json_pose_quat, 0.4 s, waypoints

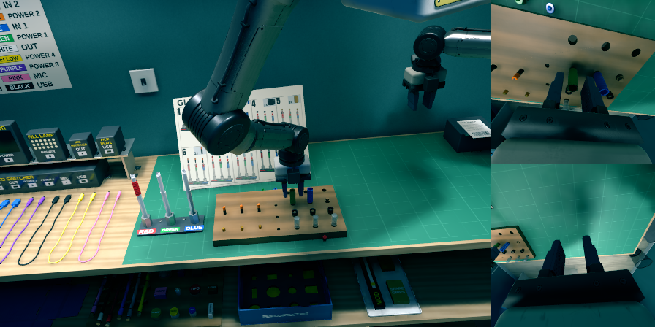R 210 -260 249, 0 0 -100, -39 -92 0, 32. L 270 137 77, 0 0 -100, -47 -88 0, 32. Base. Camera -465 608 770, 75 -34 -56, -47 -88 -9
{"right": {"position": [0.210, -0.260, 0.249], "rotation": [0.001, 0.980, -0.199, 0.000], "gripper": 0.032}, "left": {"position": [0.270, 0.137, 0.077], "rotation": [0.001, -0.971, 0.241, 0.000], "gripper": 0.032}, "base": [0.000, 0.000, 0.000]}

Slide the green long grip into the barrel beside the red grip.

{"left": {"position": [0.269, 0.138, 0.068], "rotation": [0.000, -0.971, 0.241, 0.000], "gripper": 0.011}}
